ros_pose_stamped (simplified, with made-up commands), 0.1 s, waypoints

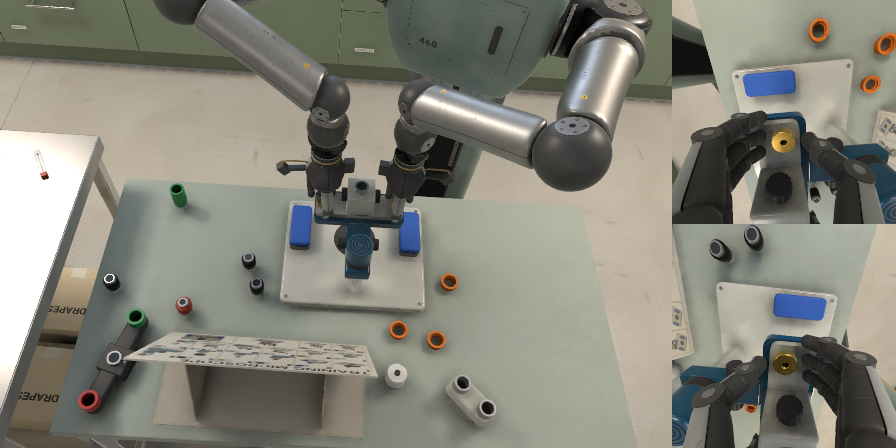R 362 -163 187, 1 0 -100, -85 -52 -1, 40, tips 0 -29 145, 23 28 147, 0 28 147, -23 28 147. L 303 -14 186, 0 0 -100, 98 20 0, 39, tips 0 29 145, 23 -28 147, 0 -28 147, -23 -28 147. Base. Camera 1008 98 1182, -51 -18 -84, -40 91 5
right_pose: {position: {x: 0.3618, y: -0.1631, z: 0.1867}, orientation: {x: -0.873, y: 0.487, z: -0.005, w: 0.002}}
right_gripper: {position: 0.0395}
right_thumb: {thumb_x: 0.0000, thumb_y: -0.0293, thumb_z: 0.1448}
right_index: {index_x: 0.0230, index_y: 0.0279, index_z: 0.1467}
right_middle: {middle_x: 0.0000, middle_y: 0.0279, middle_z: 0.1465}
right_ring: {ring_x: -0.0230, ring_y: 0.0285, ring_z: 0.1469}
left_pose: {position: {x: 0.3027, y: -0.0145, z: 0.1861}, orientation: {x: -0.632, y: -0.775, z: -0.001, w: 0.002}}
left_gripper: {position: 0.0394}
left_thumb: {thumb_x: 0.0000, thumb_y: 0.0291, thumb_z: 0.1448}
left_index: {index_x: 0.0230, index_y: -0.0279, index_z: 0.1466}
left_middle: {middle_x: 0.0000, middle_y: -0.0280, middle_z: 0.1469}
left_ring: {ring_x: -0.0230, ring_y: -0.0278, ring_z: 0.1465}
base: {forward: 0.0000, left: 0.0000, turn_left: 0.000}

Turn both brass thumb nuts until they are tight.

right_pose: {position: {x: 0.3370, y: -0.1600, z: 0.1872}, orientation: {x: -0.873, y: 0.487, z: -0.003, w: 0.002}}
right_gripper: {position: 0.0404}
right_thumb: {thumb_x: 0.0000, thumb_y: -0.0294, thumb_z: 0.1452}
right_index: {index_x: 0.0230, index_y: 0.0290, index_z: 0.1463}
right_middle: {middle_x: 0.0000, middle_y: 0.0284, middle_z: 0.1465}
right_ring: {ring_x: -0.0230, ring_y: 0.0278, ring_z: 0.1465}
left_pose: {position: {x: 0.2804, y: -0.0035, z: 0.1866}, orientation: {x: -0.635, y: -0.772, z: 0.002, w: 0.003}}
left_gripper: {position: 0.0393}
left_thumb: {thumb_x: 0.0000, thumb_y: 0.0293, thumb_z: 0.1451}
left_index: {index_x: 0.0230, index_y: -0.0275, index_z: 0.1461}
left_middle: {middle_x: 0.0000, middle_y: -0.0275, middle_z: 0.1468}
left_ring: {ring_x: -0.0230, ring_y: -0.0283, ring_z: 0.1461}
base: {forward: 0.0001, left: 0.0000, turn_left: 0.000}
